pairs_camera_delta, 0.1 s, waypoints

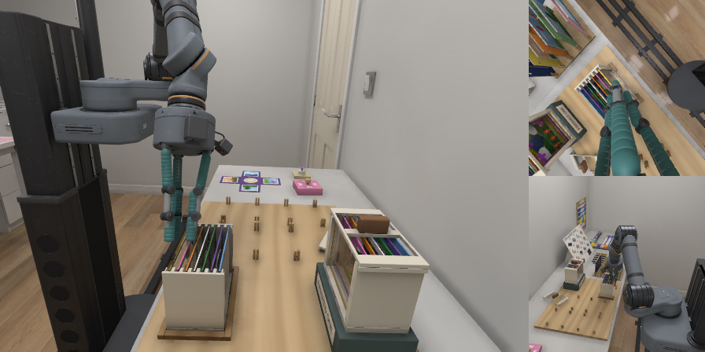R -141 93 471, -4 99 -10, -100 -4 -2, 24. Base. Camera 398, 4 -94 -33

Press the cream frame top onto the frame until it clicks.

position x=+0 y=+0 z=+0 rotation rx=+0.2 ry=-0.1 rz=+0.4 | base forward=+0 left=+0 turn_left=+0.0
